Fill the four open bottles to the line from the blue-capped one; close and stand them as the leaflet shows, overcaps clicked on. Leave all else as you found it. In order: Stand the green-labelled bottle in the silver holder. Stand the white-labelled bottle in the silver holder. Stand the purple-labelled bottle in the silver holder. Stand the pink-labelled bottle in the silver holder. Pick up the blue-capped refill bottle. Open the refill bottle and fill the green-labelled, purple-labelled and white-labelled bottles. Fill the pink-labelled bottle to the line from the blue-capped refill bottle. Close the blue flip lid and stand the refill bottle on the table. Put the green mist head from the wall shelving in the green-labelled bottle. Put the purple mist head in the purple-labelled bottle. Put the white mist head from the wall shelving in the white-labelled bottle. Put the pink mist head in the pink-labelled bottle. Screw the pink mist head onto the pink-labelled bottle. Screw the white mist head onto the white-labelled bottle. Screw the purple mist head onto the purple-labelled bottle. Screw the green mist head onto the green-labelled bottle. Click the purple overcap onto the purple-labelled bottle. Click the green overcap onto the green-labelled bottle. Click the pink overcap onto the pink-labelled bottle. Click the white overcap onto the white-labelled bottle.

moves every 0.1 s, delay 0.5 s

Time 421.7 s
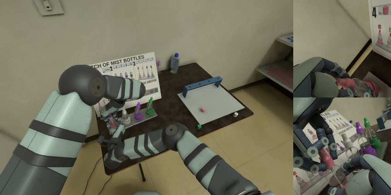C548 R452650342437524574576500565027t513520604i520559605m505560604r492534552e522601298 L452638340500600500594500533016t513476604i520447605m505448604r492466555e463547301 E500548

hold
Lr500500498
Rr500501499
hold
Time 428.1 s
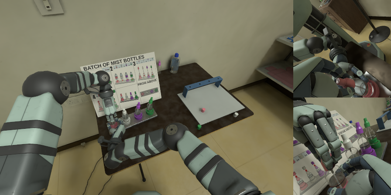C548 R452650342437524574576500565027t513519604i521558605m505559605r492537546e523601298 L452638340501600502475499597014t513475604i519448605m506449604r492464547e439555306 E500548

L500499498
hold
hold
Lt500490497i500505498m499505498
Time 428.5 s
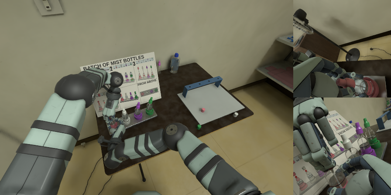C548 R452650342437524574576500565027t514519604i521558605m505559605r492537546e522601298 L452638340501600502532498595015t514475604i519448605m506449604r492464547e453557306 E500548

Lt500498500i500501500m500501500
L500498499t500501500i500499500m500499500
hold
Lt500501500i499499500m500499500
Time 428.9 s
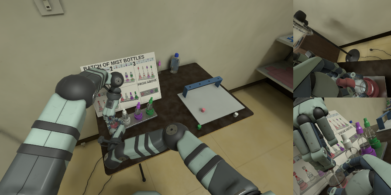C548 R452650342437524574576500565026t514519604i521558605m505559605r492537546e522601298 L452638340501600502532498595015t514475604i519448605m506449604r492464547e454557306 E500548

L501499498m500499500
Lt500504500i499496500m500496500
Lt500507500i500491500m500490500r500501503
Lt499507500i501491500r500502505
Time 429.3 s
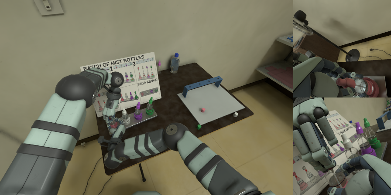C548 R452650342437524574576500565026t514519604i521558605m505559605r492537546e522601298 L452638340501600502531498595018t514477605i520446606m506448605r492464547e454557306 E500548

Li501495500r500502506
Lr500501505
Lr500500504
Lm500499501
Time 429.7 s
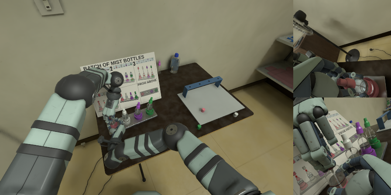C548 R452650342437524574576500565026t514519604i521558605m505559605r492537546e522601298 L452637340501600502531498595023t514479605i519443606m506445605r492464547e454557306 E500548

hold
L500499498
L500498498
L501498498500497500500
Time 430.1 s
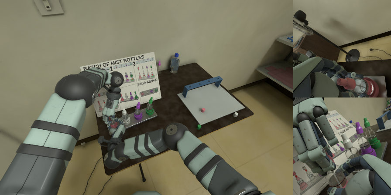C548 R452650342437524574576500565026t514519604i521558605m505559605r492537546e522601298 L452637340501600502531498595035t513485605i520436606m506437605r492466553e454557306 E500548

L501500498500488500500
L500502498500477500500
L499501499500465499500
L499500499500457499500
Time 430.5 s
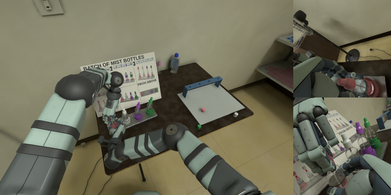C548 R452650342437524574576500565026t514519604i521558605m505559605r492537546e522601298 L452637340501600502531498595036t513485605i520436606m506436606r492466555e454557306 E500548

L499499499500454499500
L500499498500454499500
L501499498500453499500
L501499499500454499500
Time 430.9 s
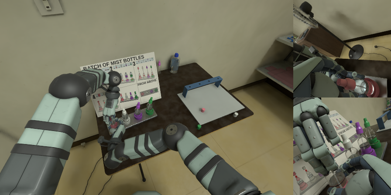C548 R452650342437524574576500565026t514519604i521558605m505559605r492537546e522601298 L452638340500600502507498600036t513485605i520436606m506436606r492466555e445556307 E500548

L500499499500454499500
L499499499500454499500
L500499499500454500500
L500499499500455500500
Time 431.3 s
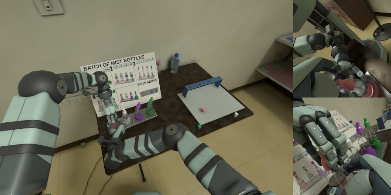C548 R452650342437524574576500565026t514519604i521558605m505559605r492537546e523601298 L452638340500600501449499586036t513485605i520436606m506436606r492466555e434553305 E500548

L500499499500455500500e483483484
L500499499501454500500
L500499499501454500500
L500499500501454500500
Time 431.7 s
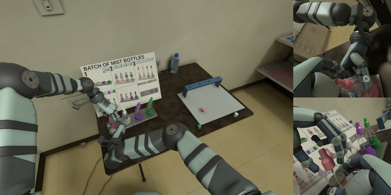C548 R452650342437524574576500565026t514519604i521558605m505559605r492537546e523601298 L452638340500600501406500533036t513485605i520436606m506436606r492466555e424544299 E500548

L501499500501455500500
L501499500501454500500
L501499500501454500500
L501499500501454500500
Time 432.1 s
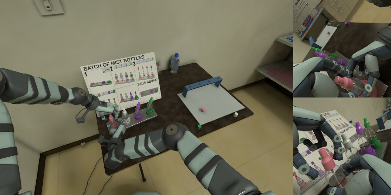C548 R452650342437524574576500565026t514519604i521558605m505559605r492537546e523601298 L452638340500600499406499466036t513485605i520436606m506436606r492466555e418535292 E500548

L501499500501455500500
L502498500501455499500
L502499499500455499500
L501499499500454500500
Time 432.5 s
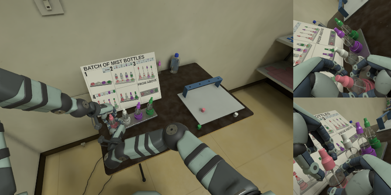C548 R452650342437524574576500565026t514519604i521558605m505559605r492537546e523601298 L452638340500600499449499414036t513485605i520436606m506436606r492466555e421529289 E500548

L501500500500453500500
L502500500500453500500
L502500499500453500500
L501499499500454500500
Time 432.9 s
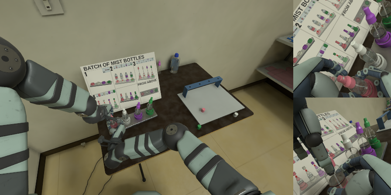C548 R452650342437524574576500565026t514519604i521558605m505559605r492537546e522601298 L451638340500600500514499401036t513485605i520436606m506436606r492466555e440526291 E500548

L501500499500453500500
L501500498500454500500
L501500498500455500500
L501499498500459500500
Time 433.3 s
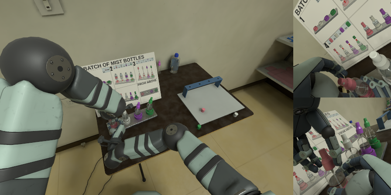C548 R452650342437524574576500565026t514519604i521558605m505559605r492537546e522601298 L451638340501600499574499433036t513485605i520436606m506436606r492466555e456530294 E500548

L501500499500476500500
hold
L500499498
hold
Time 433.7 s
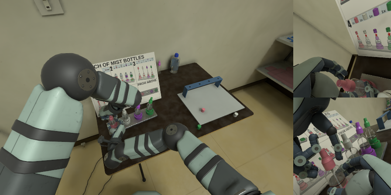C548 R452650342437524574576500565026t514519604i521558605m505559605r492537546e522601298 L451638340501600500600499496036t513485605i520436606m506436606r492466555e462539298 E500548

hold
hold
hold
Rt501525492i498489497
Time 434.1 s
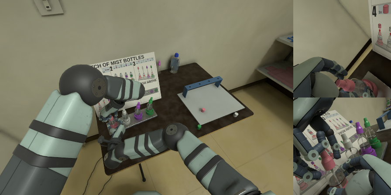C548 R452650342437524574576500565026t514519604i521558605m505559605r492537546e522601298 L451638340500600500594500534036t513485605i520436606m506436606r492466555e464546301 E500548

hold
hold
hold
hold
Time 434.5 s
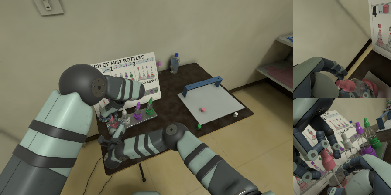C548 R452650342437524574576500565026t514519604i521558605m505559605r492537546e522601298 L451638340500600500594500533036t513485605i520436606m506436606r492466555e464546301 E500548

hold
hold
hold
hold
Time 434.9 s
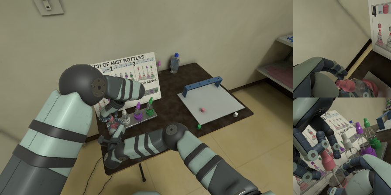C548 R452650342437524574576500565026t513519604i520558605m505559605r492537546e522601298 L451638340500600500594500533036t513485605i520436606m506436606r492466555e464546301 E500548

hold
hold
hold
hold
